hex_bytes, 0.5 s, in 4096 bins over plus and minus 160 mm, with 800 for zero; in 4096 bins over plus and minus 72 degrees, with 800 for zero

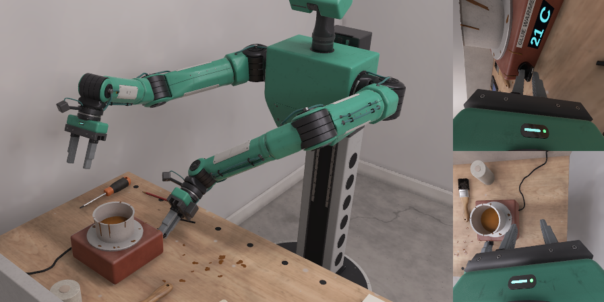R -391 742 1310, -22 90 -39, -86 1 51, 50. L -159 933 1254, -52 55 -65, 21 83 52, 17. Camera 1854, 1 47 88, 100 -2 0

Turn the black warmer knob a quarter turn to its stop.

8008058028008008018B98078007F88017FD8D1E06
